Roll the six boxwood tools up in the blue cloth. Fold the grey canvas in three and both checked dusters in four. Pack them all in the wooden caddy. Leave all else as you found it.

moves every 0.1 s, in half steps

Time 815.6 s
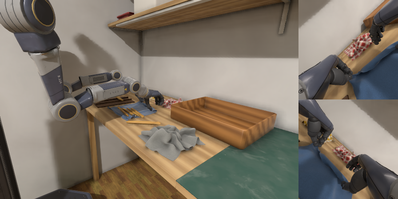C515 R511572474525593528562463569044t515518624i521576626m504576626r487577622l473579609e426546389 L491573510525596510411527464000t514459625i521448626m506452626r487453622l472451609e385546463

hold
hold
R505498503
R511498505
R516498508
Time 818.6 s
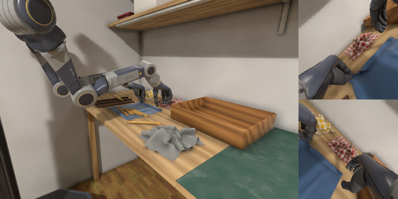C515 R518566466504600505567493574042t515519625i521575626m504575625r487576622l473578609e437538403 L491573510525596510411527464000t514459625i521448626m506452626r487453622l472451609e385546463

R427502485497506501500
R418500482499508502500
R411502481498510504500
R411504481496510503500e457520457
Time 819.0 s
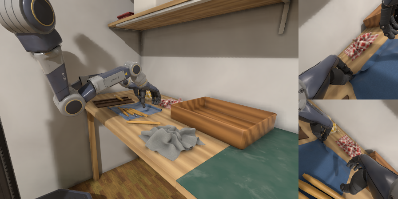C515 R501566462503600504572495570058t515510625i521583626m504583626r487584622l473586609e427545394 L491573510525596510411527464000t514459625i521448626m506452626r487453622l472451609e385546463

R415504483496508503500
R426506484498508504500
R445506489498506504500
R464508491
